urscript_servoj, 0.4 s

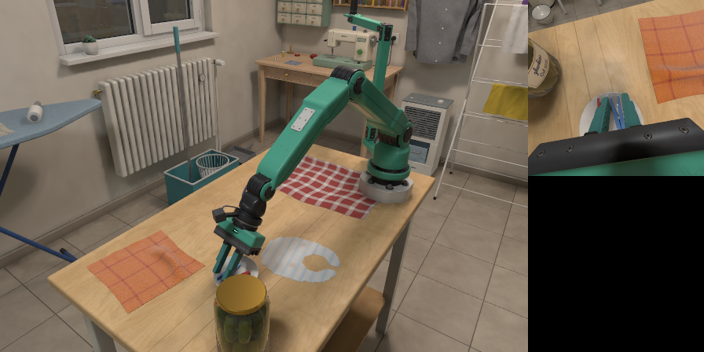R joints -32 49 81 17 170, 573 361 42, 47 29 -83, 64 -76 9, 21. Camera 584 1046 673, -14 -87 -48, -99 15 0
servoj([-0.5615, 0.8571, 1.4058, 0.2950, 2.9725])
rq_move(206)

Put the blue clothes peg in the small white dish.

servoj([-0.5616, 0.8296, 1.4172, 0.3195, 2.9710])
rq_move(162)
